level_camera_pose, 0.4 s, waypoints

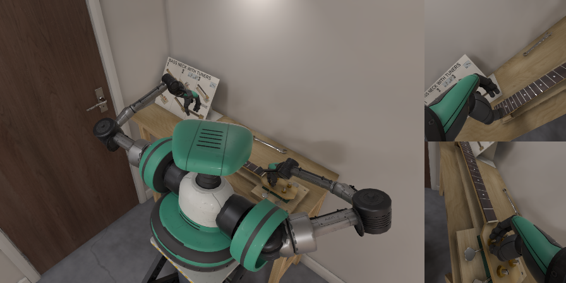R 260 968 845, 0 100 0, -4 0 100, 9, tips 13 35 124, 24 60 125, 6 58 126, -10 42 56, -22 42 51. L -100 810 1165, -1 100 -1, -68 -1 -73, 33, tips 15 -23 124, 23 -71 125, 6 -71 125, -10 -40 66, -21 -39 60. Base. Camera 1890, 0 65 76, 100 0 0
R565742461500600500496500600009t500500500i500500500m500500500r500500500l500500500 L475703541499600499432499427033t500500500i500500500m500500500r500500500l500500500 B500500500

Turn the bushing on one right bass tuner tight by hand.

R564742461499600500577501564000t507510497i498492497m500492497 L475702541499600499432499427033i500500499
